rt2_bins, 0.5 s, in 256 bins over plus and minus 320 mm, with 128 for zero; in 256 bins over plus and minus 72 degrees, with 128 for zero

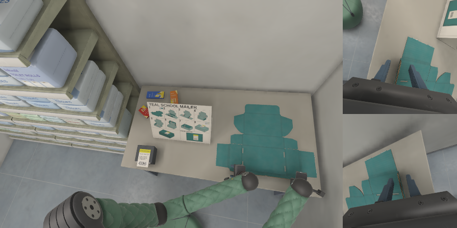R 926 -98 54, 45 4 -89, -65 -67 -36, 34. L 660 141 55, -1 45 -89, 60 72 36, 50. Base. Camera 453 46 1325, 8 45 -89, 83 -53 -19

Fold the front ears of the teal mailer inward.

0 128 128 128 129 127 128 255 128 127 127 129 127 129 232 128 128 128
